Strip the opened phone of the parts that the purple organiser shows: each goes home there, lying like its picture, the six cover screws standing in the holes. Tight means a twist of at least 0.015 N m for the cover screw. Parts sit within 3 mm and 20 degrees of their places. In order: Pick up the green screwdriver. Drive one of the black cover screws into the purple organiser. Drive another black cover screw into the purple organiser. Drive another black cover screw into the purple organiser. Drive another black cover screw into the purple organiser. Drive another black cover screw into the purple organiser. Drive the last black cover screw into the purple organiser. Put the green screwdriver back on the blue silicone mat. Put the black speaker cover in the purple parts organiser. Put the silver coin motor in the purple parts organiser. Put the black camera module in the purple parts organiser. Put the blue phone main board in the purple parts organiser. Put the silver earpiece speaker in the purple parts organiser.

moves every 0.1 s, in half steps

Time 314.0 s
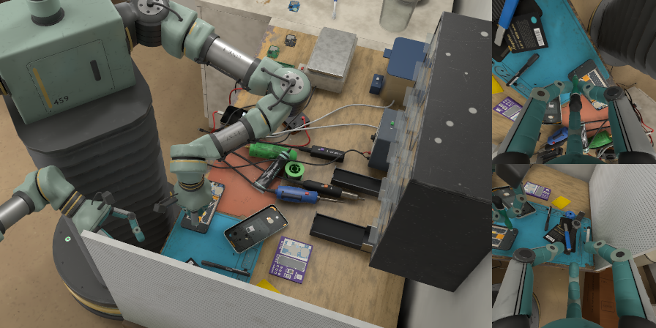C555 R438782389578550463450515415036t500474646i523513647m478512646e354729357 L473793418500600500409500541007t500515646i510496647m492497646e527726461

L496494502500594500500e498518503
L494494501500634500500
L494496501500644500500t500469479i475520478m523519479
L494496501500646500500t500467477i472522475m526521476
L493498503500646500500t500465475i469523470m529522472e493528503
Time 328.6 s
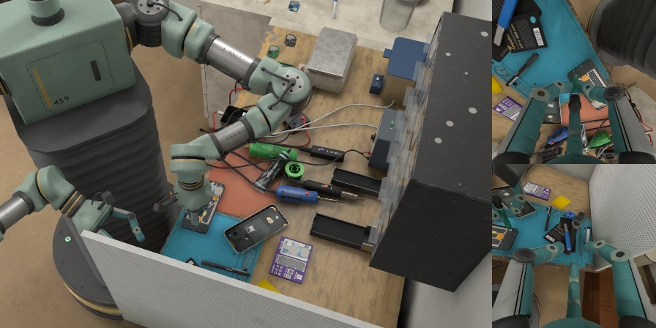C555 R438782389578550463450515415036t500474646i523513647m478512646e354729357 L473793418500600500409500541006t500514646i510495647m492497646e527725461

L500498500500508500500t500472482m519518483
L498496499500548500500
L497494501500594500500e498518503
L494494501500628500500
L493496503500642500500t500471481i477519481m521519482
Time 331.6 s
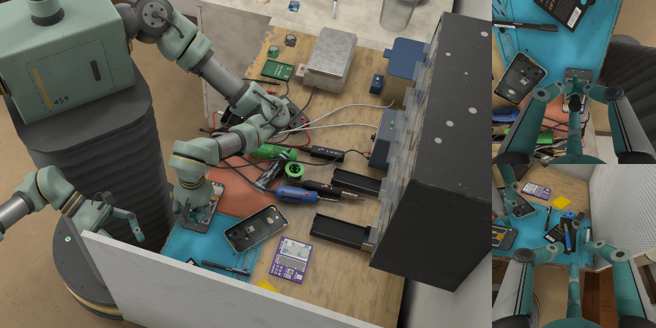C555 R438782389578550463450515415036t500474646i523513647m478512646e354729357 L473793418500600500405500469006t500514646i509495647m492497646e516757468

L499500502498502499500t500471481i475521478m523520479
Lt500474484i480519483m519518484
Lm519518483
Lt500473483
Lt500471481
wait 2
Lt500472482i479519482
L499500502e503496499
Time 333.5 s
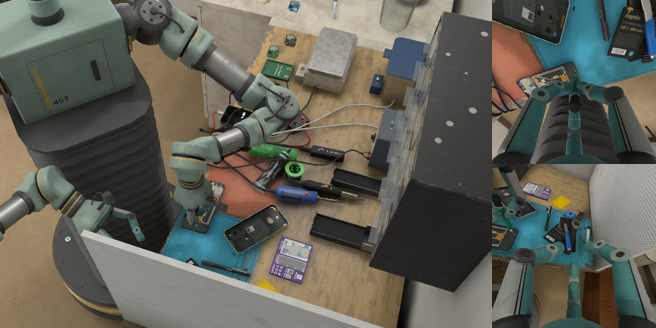C555 R438782389578550463450515415036t500474646i523513647m478512646e354729357 L473794419500600500500500400006t500514646i510495647m492497646e521748468

L492504505500352500500e510476492
L493504503500352500500e508476491
L494504501500352500500
L494504501502354501500
L496504499500354500500e505478489
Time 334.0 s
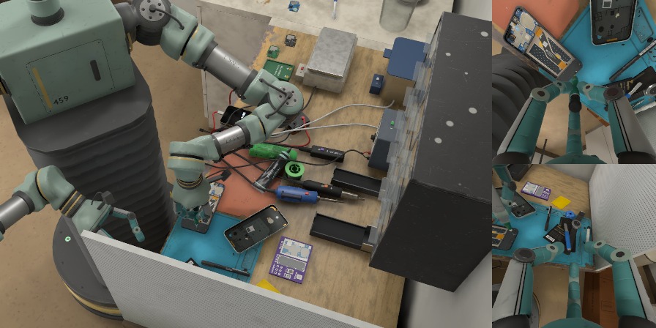C555 R438782389578550463450515415036t500474646i523513647m478512646e354729357 L472794419501600500582499443006t500514646i510495647m492497646e524741466

L494504498500352500500
L496504499500352500500
L497504498499352502500e503482492
L498504499499354502500
L499504497499352502500
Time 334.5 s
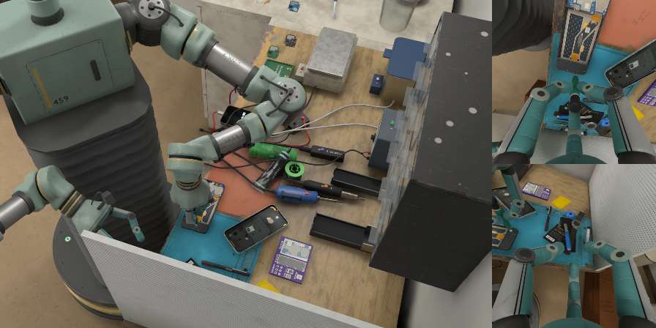C555 R438782389578550463450515415036t500474646i523513647m478512646e354729357 L471794418500600500584500554006t500514646i510495647m492497646e525735463

L501504498500352500500e503482492
L501504498502352501500
L501504498502352501500
L502504501500352500500e502484494
L503504502500352500500
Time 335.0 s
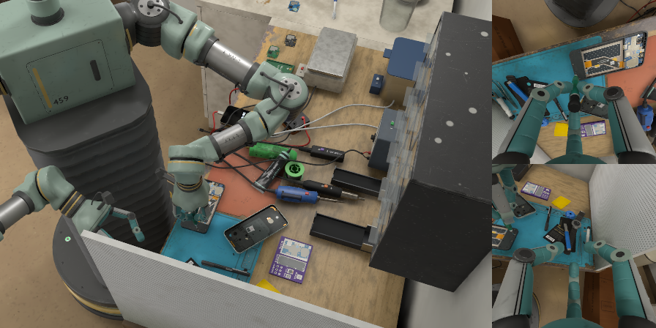C555 R438782389578550463450515415036t500474646i523513647m478512646e354729357 L472794418500600500504500600006t500514646i510495647m492497646e526730462

L503504502500354500500
L505504503500354500500
L504502505500362500500e503488499
L501498506500400500500
L499492504500446500500
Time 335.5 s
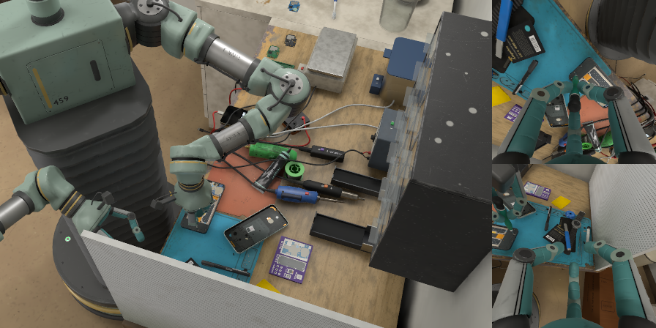C555 R438782389578550463450515415036t500474646i523513647m478512646e354729357 L473794418500600500413500548006t500514646i510495647m492497646e527726461

hold
L499492502t500468478i472522474m526522475
Lt500473483i478519482m519519483
Lt500474484i479518483m519518484
hold
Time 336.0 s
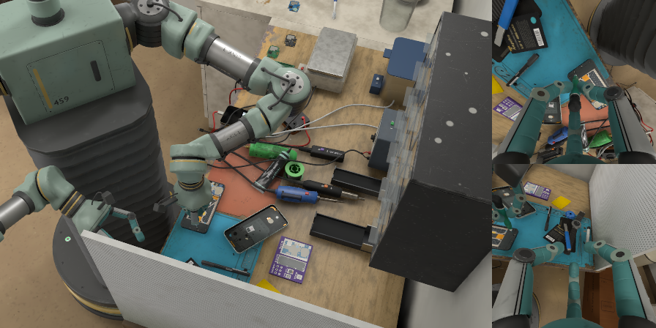C555 R438782389578550463450515415036t500474646i523513647m478512646e354729357 L473793418500600500409500541007t500514646i510495647m492497646e527725461

L499496502500506500500t500472482i479519482
L497496501500546500500t500471481
L496494502500592500500
L494494501500630500500t500472482
L493494503500642500500t500471481i477519480m521519481e495526504
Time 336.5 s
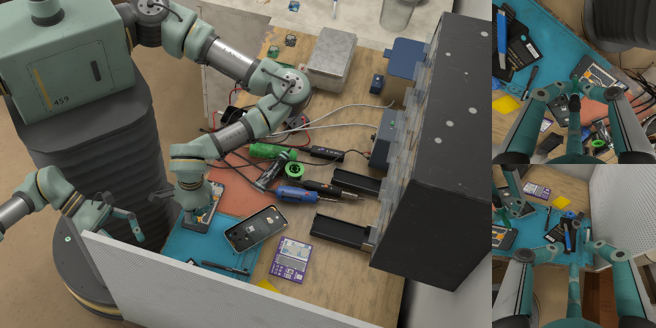C555 R438782389578550463450515415036t500474646i523513647m478512646e354729357 L472793418500600500433500574007t500514646i510495647m492496646e527726461

L493496503500646500500t500469478i474521476m524521477
L493498503500646500500t500466476i470522472m528522473
L495498504500646500500i469523470m529523471
L495498504500646500500t500467476e494530506
L497498505500646500500
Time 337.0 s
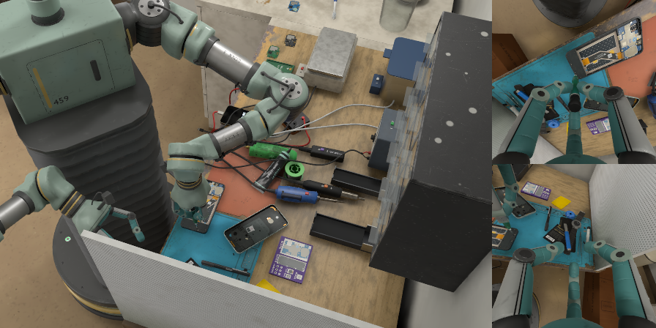C555 R438782389578550463450515415036t500474646i523513647m478512646e354729357 L471792418500600500533500594006t500514646i509495647m492497646e526731462

L497498505500646500500
L497498505500646500500
L498498506500646500500e493530507
L498498506500646500500
L500498507500646500500
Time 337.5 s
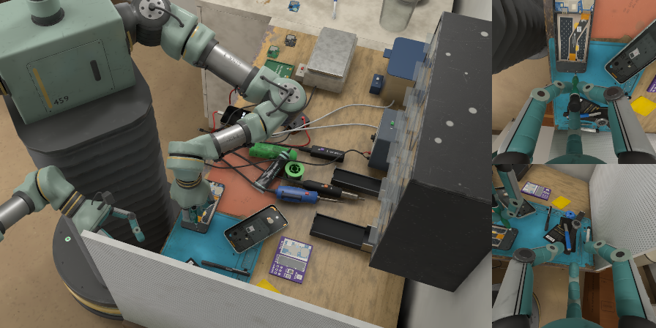C555 R438782389578550463450515415036t500474646i523513647m478512646e354729357 L471793419500600500599500517006t500514646i509495647m492497646e524737464

L501496506500646500500e491532511
L501498506500646500500
L502498504500646500500
L503498502500646500500e489534510
L503498502498646499500
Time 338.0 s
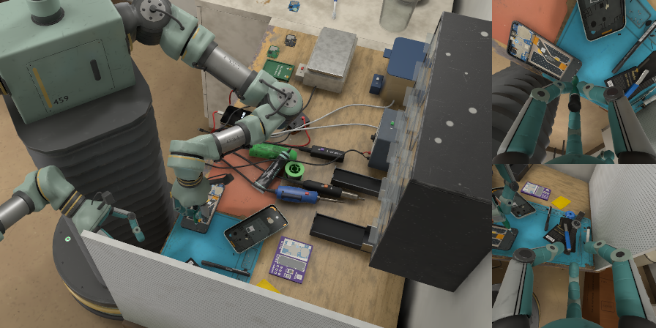C555 R438782389578550463450515415036t500474646i523513647m478512646e354729357 L472793420500600500562500422006t500514646i509495647m492497646e523744466

L504496501498646499500
L503498499500646500500e484538506
L503496499500646500500
L501498498500646500500
L501496498500646500500e477538502
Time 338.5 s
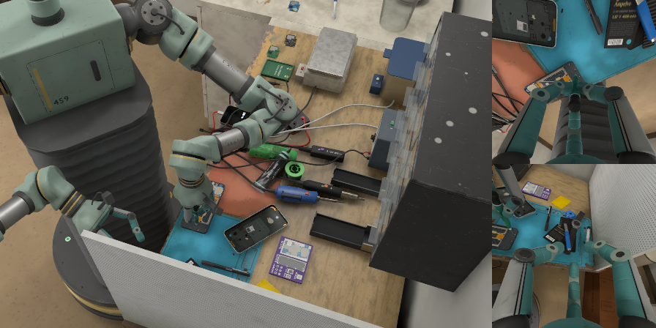C555 R438782389578550463450515415036t500474646i523513647m478512646e354729357 L473793419500600500461500408006t500514646i509495647m492497646e520751468

L499498497500646500500
L499498497500638500500
L499500497500598500500
L498502499
hold
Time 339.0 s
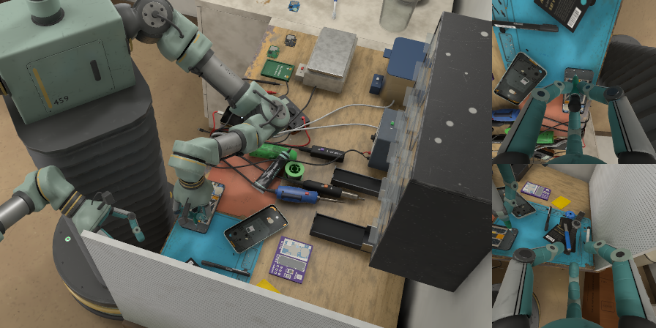C555 R438782389578550463450515415036t500474646i523513647m478512646e354729357 L473793418500600500406500467006t500514646i509495647m492497646e516757468

Lt500471481i475521477m523520478
Lt500474484i479519482m519518483
hold
Lt500473483
Lt500472482
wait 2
L499500502
L501502503
L501506503
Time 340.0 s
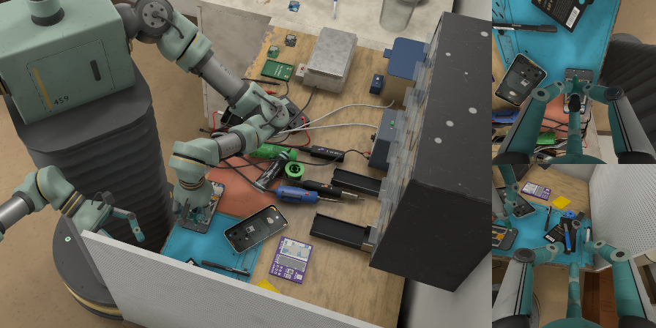C555 R438782389578550463450515415036t500474646i523513647m478512646e354729357 L473793418500600500405500469007t500514646i510495647m492497646e516758469

L499506502498494499500
L499506502498454499500e512484500
L497504505500408500500t500471481i475520478m523520479
L498504506500370500500t500468478i472522474m526521475
L497504508500356500500t500467476i469523470m529523471e520468499
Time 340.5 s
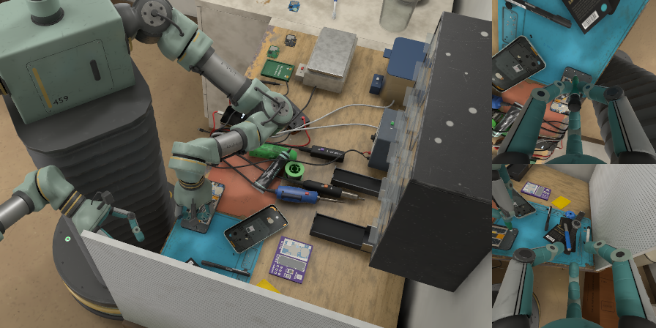C555 R438782389578550463450515415036t500474646i523513647m478512646e354729357 L473794419500600500425500434006t500514646i510495647m492497646e519753468

L497504508500352500500
L496504507500352500500
L494504506500354500500e513474494
L493504503500354500500e510476492
L492504505499354502500
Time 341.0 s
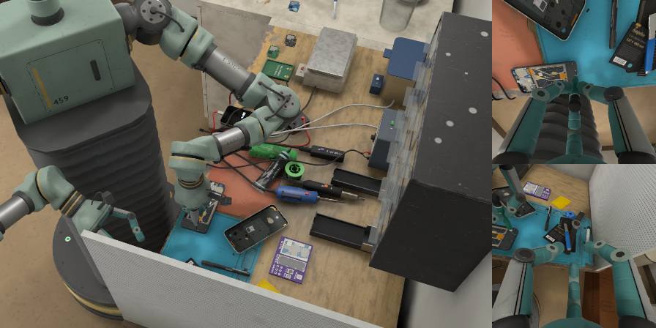C555 R438782389578550463450515415036t500474646i523513647m478512646e354729357 L472794419501600500521500402006t500514646i509495647m492497646e522746467

L493504503500352500500
L493504503500352500500e507476490
L493504500502352501500
L494504498501352503500
L495504497499352502500e504480491
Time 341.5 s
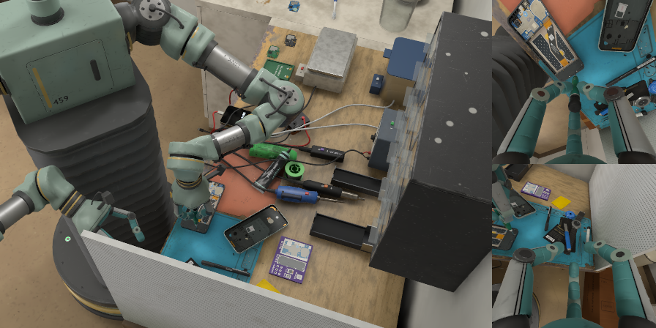C555 R438782389578550463450515415036t500474646i523513647m478512646e354729357 L471794419500600500596500472006t500514646i509495647m492497646e524740465

L497504498500352500500
L497504498500354500500
L498504499502354501500e502482489
L499504497500352500500
L501504498500352500500
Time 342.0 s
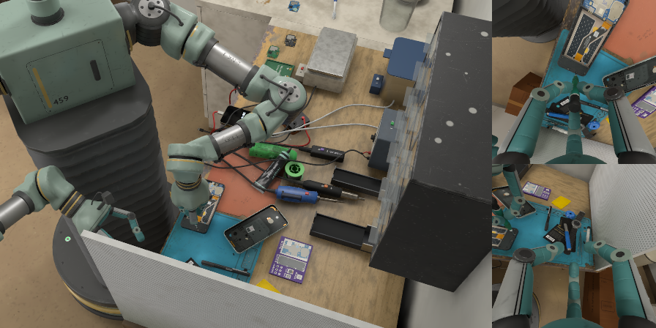C555 R438782389578550463450515415036t500474646i523513647m478512646e354729357 L471794418500600500571500570006t500514646i509495647m492497646e525734463

L501504498500352500500e503484495
L503504499499352502500
L503504499499352502500
L504504501500352500500
L503504502500354500500e502486497
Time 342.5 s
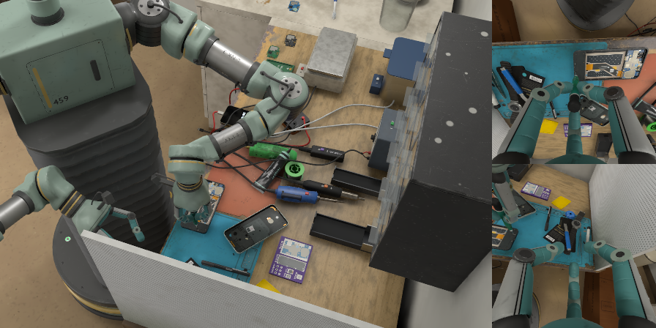C555 R438782389578550463450515415036t500474646i523513647m478512646e354729357 L472794417500600500483500598006t500514646i509495647m492497646e526729461

L505504503500354500500
L502502504500362500500
L502494504500400500500
L501488503500446500500
L499484502
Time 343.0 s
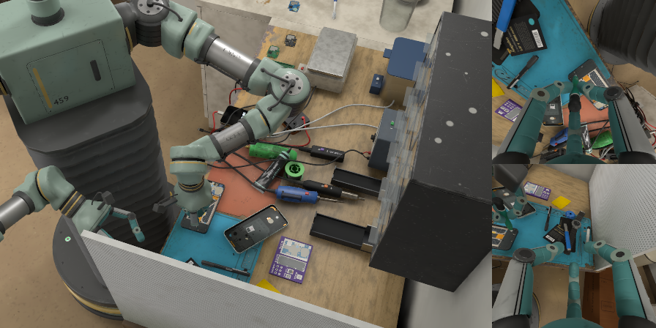C555 R438782389578550463450515415036t500474646i523513647m478512646e354729357 L473794418500600500410500544006t500514646i509495647m492497646e527725461

L499482502t500471482i475521478m523520479
L499482502t500474484i479519482m519518483
L499484502
L499488502
Lt500472482
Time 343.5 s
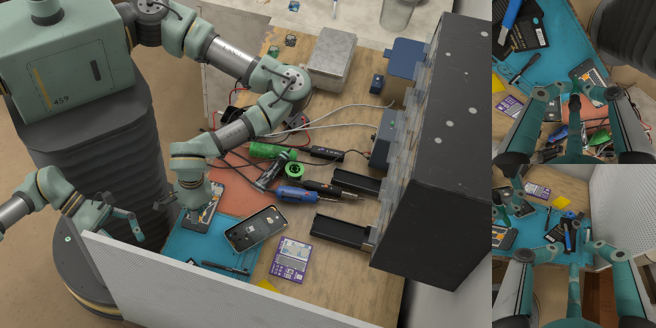C555 R438782389578550463450515415036t500474646i523513647m478512646e354729357 L473791418500600500409500541007t500514646i510495647m492497646e527723461

hold
hold
hold
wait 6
L504474498500546500500
L513454492500592500500e506496509
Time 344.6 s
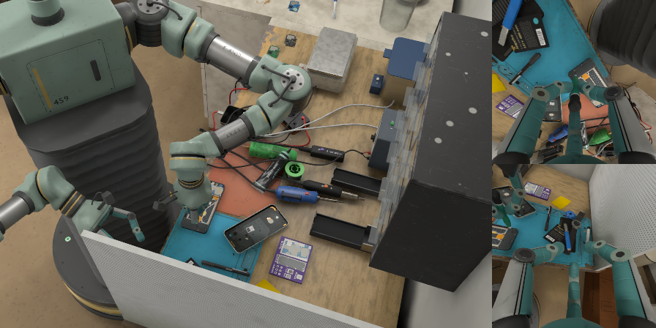C555 R438782389578550463450515415036t500474646i523513647m478512646e354729357 L473790418500600500411500545007t500514646i510495647m492497646e527723461

L540452476500624500500e509508520
L566472464500626500500t500470480i475521478m523520479e507524526
L588490452500622500500t500468478i472522474m526521475e506530528
L595496449500622500500t500466476i469523470m529522471e501532520
L596498448500622500500
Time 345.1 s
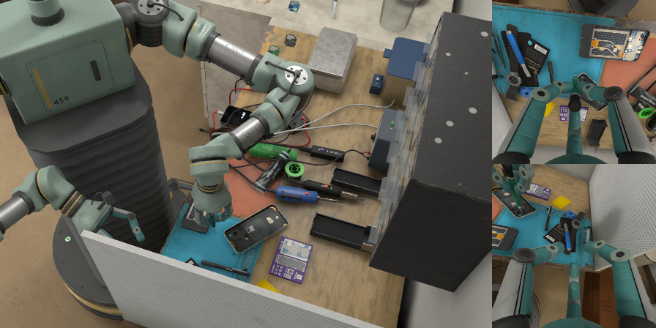C555 R438782389578550463450515415036t500474646i523513647m478512646e354729357 L486785410500600500479500598006t500514646i509495647m492497646e529726466

L595498449498622499500t500467476
L595498449498620499500
L596496451498620499500
L596496451499620497500
L595498452499620497500e480530473
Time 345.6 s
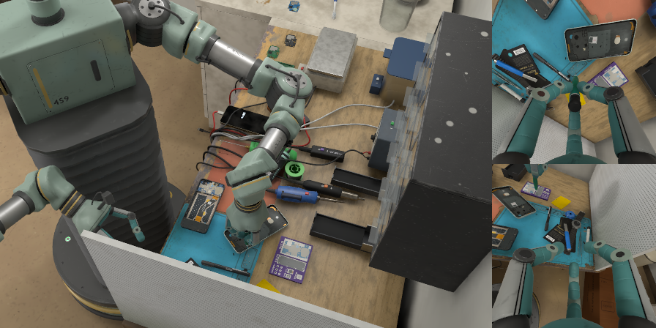C555 R438782389578550463450515415036t500474646i523513647m478512646e354729357 L507785398499600500562500579006t500514646i509495647m492497646e527731466

L593498453498620499500e475530465
L589500455498618499500e471530460
L571520465498610499500
L547544478499596497500
L523548491499566497500
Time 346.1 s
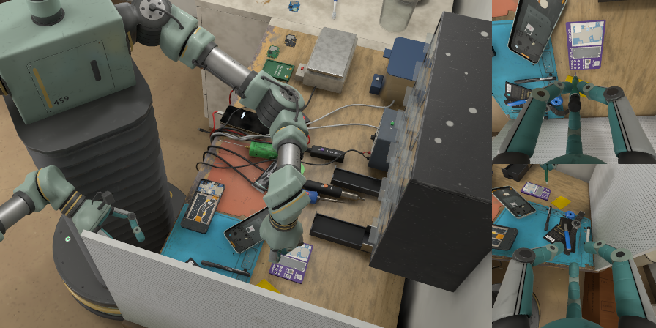C555 R438782389578550463450515415036t500474646i523513647m478512646e354729357 L524788389499600500600501508006t500514646i509495647m492497646e522737459

L508534498499536497500
L500516500t500468478i471523472m527521474
L497508501t500473483i478520480m521518482
Lt500474484i479519482m519518483
hold
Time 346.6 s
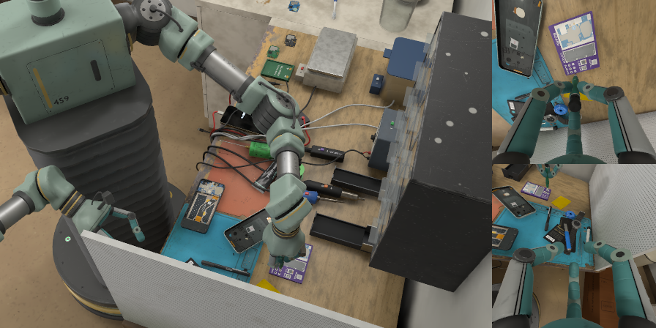C555 R438782389578550463450515415036t500474646i523513647m478512646e354729357 L526793389500600500600500493006t500514646i510495647m492497646e520741459

Lt500473483
hold
hold
hold
hold
hold
L498496503
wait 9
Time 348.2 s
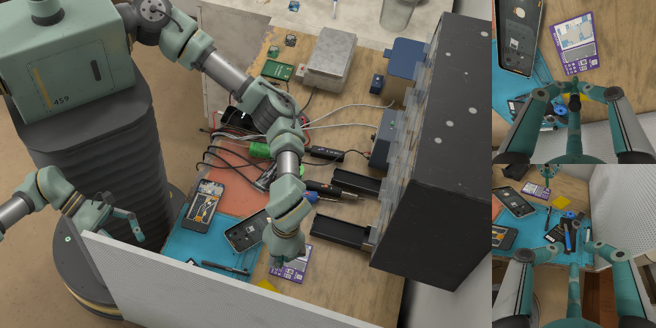C555 R438782389578550463450515415036t500474646i523513647m478512646e354729357 L526793389500600500600500493006t500514646i510495647m492497646e520741459

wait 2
L497496501500504500500
L499496502500526500500
L499496502500554500500
L499496504500586500500
L499494504500606500500
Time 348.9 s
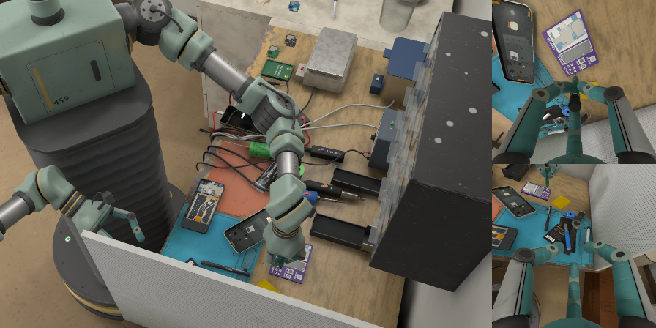C555 R438782389578550463450515415036t500474646i523513647m478512646e354729357 L526793389500600500597500475006t500514646i510495647m492497646e520742459

L501494503500620500500t500471481i477520479m521518481
L503494502500624500500t500469479i474522476m525520478
L503494502500626500500t500467477i471523472m528521474
L503494502500622500500i469524470m529522472e487516491
L502494501500610500500
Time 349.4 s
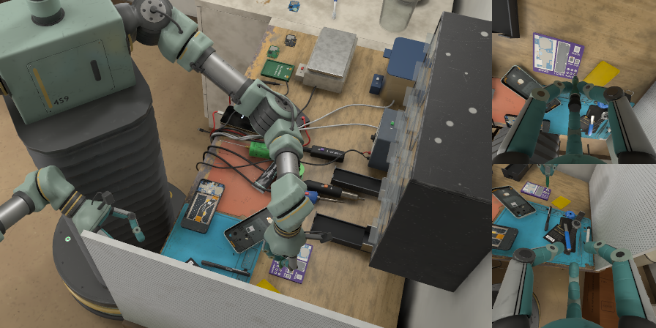C555 R438782389578550463450515415036t500474646i523513647m478512646e354729357 L527793389500600500535500406006t500514646i509495647m492497646e519744459

L500496500500592500500
L500496500500560500500
L499496502
Lt500471481i475521477m523520479
Lt500474484i479519482m519518484
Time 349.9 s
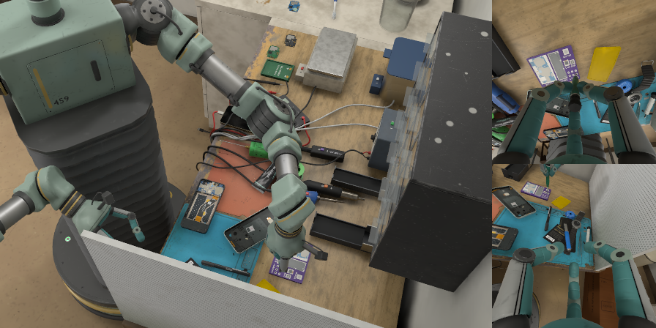C555 R438782389578550463450515415036t500474646i523513647m478512646e354729357 L527793389500600500493500400006t500514646i509495647m492497646e518745458

hold
hold
Lt500472482m520518483
hold
hold
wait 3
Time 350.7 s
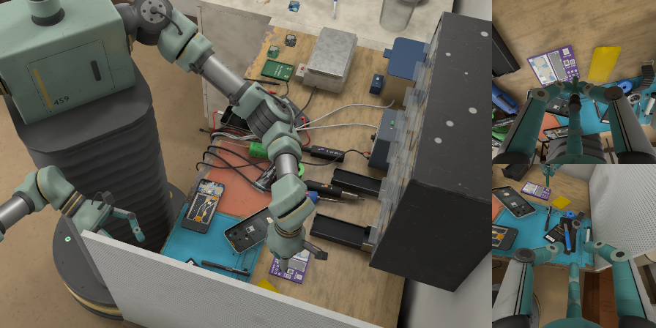C555 R438782389578550463450515415036t500474646i523513647m478512646e354729357 L527793389500600500493500400007t500514646i510495647m492497646e518745458

hold
L504498517
L509498530
L515500543
L517500544
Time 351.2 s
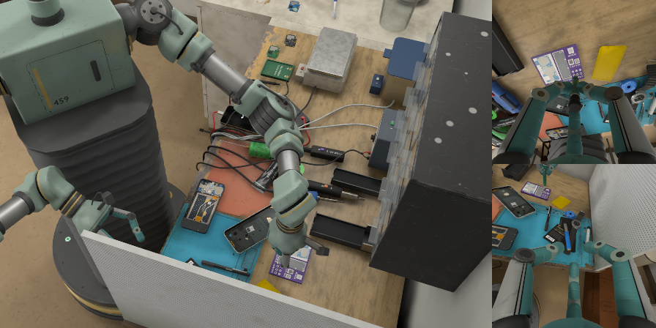C555 R438782389578550463450515415036t500474646i523513647m478512646e354729357 L529793393500600500493500400007t500514646i510495647m492497646e520746462

L512502536
L509504527
L502506516
L500506507
L499504502
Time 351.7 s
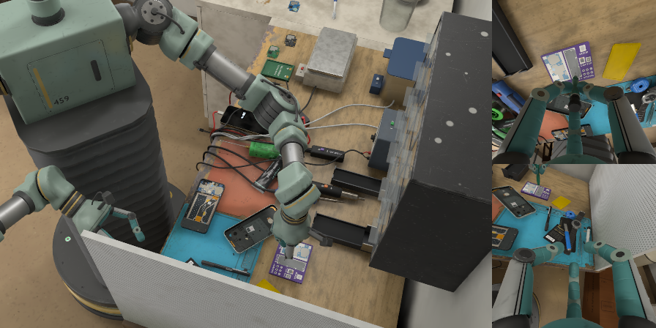C555 R438782389578550463450515415036t500474646i523513647m478512646e354729357 L531794398500600500493500400007t500514646i510495647m492497646e521747467

L497502501
hold
L497500501
L499500502
hold
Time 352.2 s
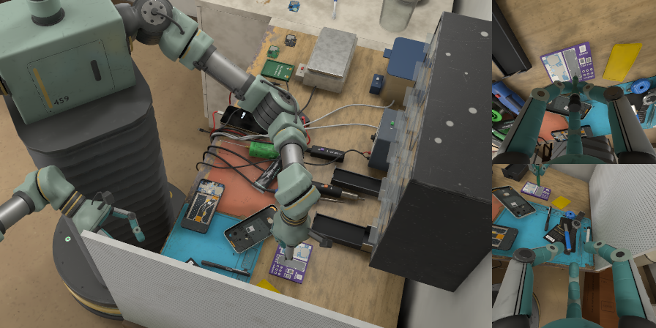C555 R438782389578550463450515415036t500474646i523513647m478512646e354729357 L531795398500600500493500400007t500514646i510495647m492497646e521747467

L498500503
hold
L497500501
Lt499473483
Lt499472482i477520480m522518481
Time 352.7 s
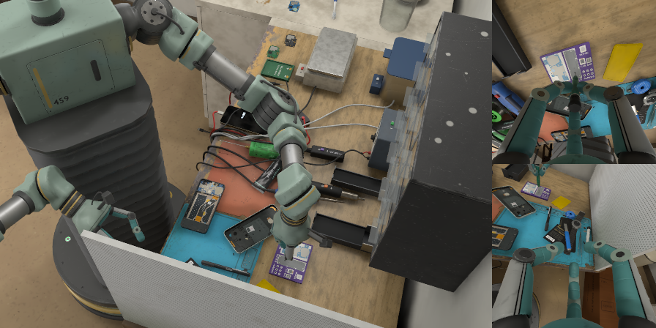C555 R438782389578550463450515415036t500474646i523513647m478512646e354729357 L531796398500600500493500400007t500514646i510495647m492497646e521748467

L500498500
Lt499469479i474522476m525520477
Lt499467477i471523472m528521473
Li469524470m530522471
Lt499469478i472522473m527521474
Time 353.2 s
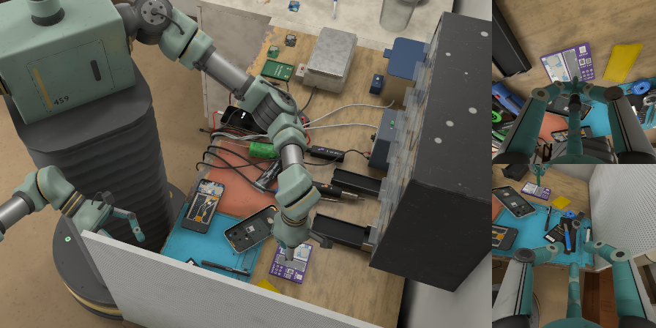C555 R438782389578550463450515415036t500474646i523513647m478512646e354729357 L531796397500600500493500400006t500514646i509495647m492497646e521748466

Lt499474484i478520481m520518482
Lt499474484i479519482m520517483
Lt499474484
Lt499470480i475521478m523519479
Lt499472482i479519482m520518483
Lt499473483
Li477520480m522518481
Lt499469479i474522476m525520477
Lt499469479
L497496501t499474484i479519482m520518483
Lt499474484
L497494501t499474484
Lt499472482
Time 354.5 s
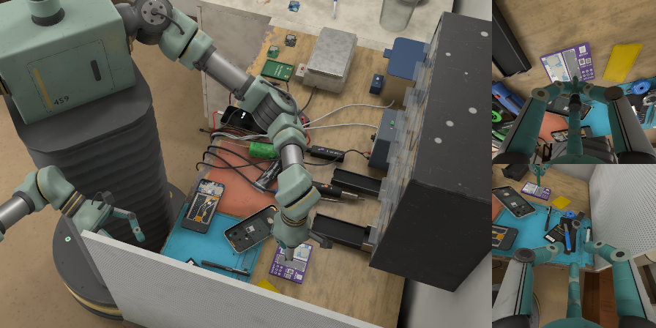C555 R438782389578550463450515415036t500474646i523513647m478512646e354729357 L531796397500600500493500400007t500514646i510495647m492497646e521747466

L499492502
L499490502
L499488502
L497488501
L496486502
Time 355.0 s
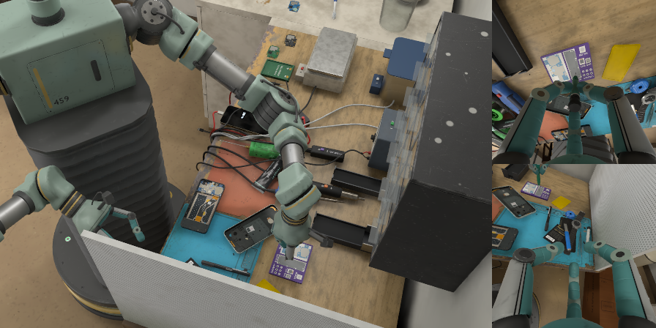C555 R438782389578550463450515415036t500474646i523513647m478512646e354729357 L531794397500600500493500400007t500514646i510495647m492497646e521747466

hold
hold
L499496502
hold
hold
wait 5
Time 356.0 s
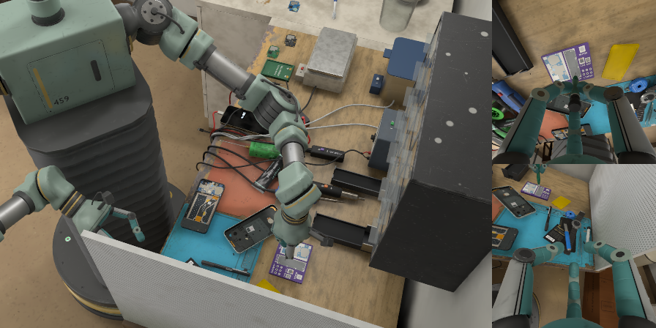C555 R438782389578550463450515415036t500474646i523513647m478512646e354729357 L531793397500600500493500400007t500514646i510495647m492497646e522746466

L507486522498464499500
L517478540498426499500
L528476559500394500500
L531486566499386502500
L534494569500384500500t499470480i475521478m524519479e526482560
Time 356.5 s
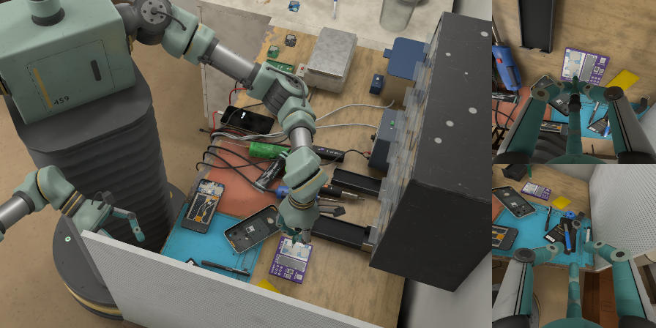C555 R438782389578550463450515415036t500474646i523513647m478512646e354729357 L536791407500600500549500413006t500514646i510495647m492497646e527742475

L534498569500384500500t499468478i472522474m527521475e522486562
L534498569500384500500t499466476i469524470m530522471
L533498567500386500500t499467477
L528502559500398500500t499467477
L523506549500416500500t499467477
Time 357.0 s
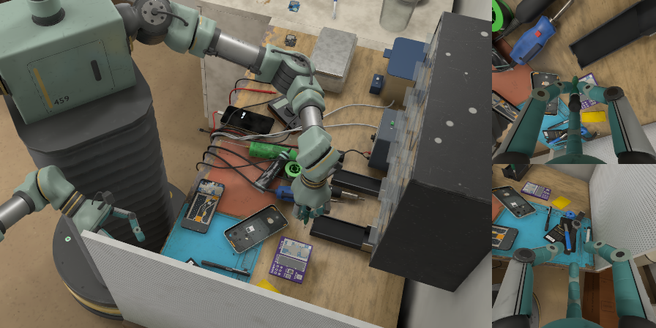C555 R438782389578550463450515415036t500474646i523513647m478512646e354729357 L543791420500600500597499476006t500514646i509495647m492497646e531738489

L514512530500446500500
L506516516t499469479i472522473m527521474
Lt499474484i478519481m521518482
Li479519482m520518483
L496498499
Lt499472483
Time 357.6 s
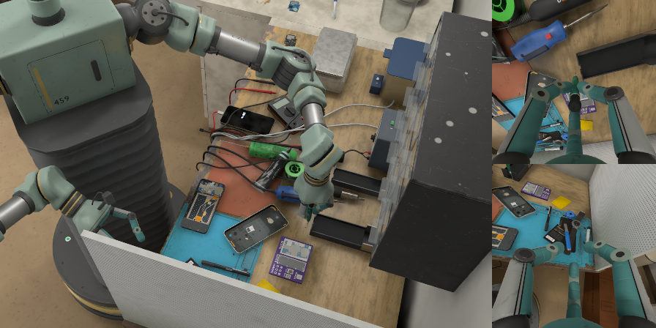C555 R438782389578550463450515415036t500474646i523513647m478512646e354729357 L545794423500600500600500493007t500514646i510495647m492497646e532738493

hold
hold
Lt499472482
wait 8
L497500501
L497502501
L497504501
L497502501
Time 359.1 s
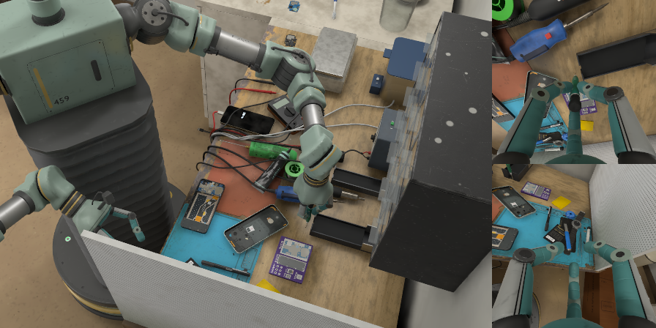C555 R438782389578550463450515415036t500474646i523513647m478512646e354729357 L545795423500600500600500492007t500514646i510495647m492497646e532739492

L497502501
hold
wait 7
L497498501
hold
L499500502
